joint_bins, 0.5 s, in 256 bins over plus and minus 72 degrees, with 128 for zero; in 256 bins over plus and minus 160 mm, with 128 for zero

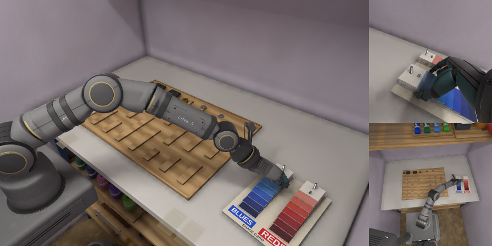R joints 27 61 -30 65 13 16 62, 518 -482 36, 47 -7 -88, -12 -99 2, 40, tips 13 3 105, 13 74 106, 5 38 53. Torso joints 514. Base. Camera -26 -636 651, 58 53 -62, 65 -76 -4

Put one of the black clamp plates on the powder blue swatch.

126 124 127 130 128 130 128 138 128 128 128 128 128 128 128 128 133 128 128 128 128
